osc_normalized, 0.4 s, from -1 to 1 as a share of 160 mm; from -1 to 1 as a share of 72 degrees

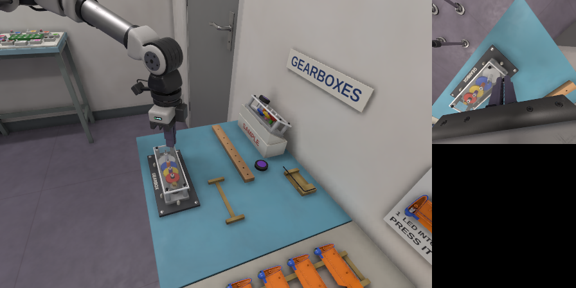R 608 -203 68, 0 0 -100, 96 27 0, 4. Base. Camera 241 -512 444, 70 33 -63, 47 -88 5

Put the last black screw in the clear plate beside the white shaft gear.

[0.000, 0.000, 0.000, 0.000, 0.000, -0.003, 0.74, 0.000, 0.000, 0.000]
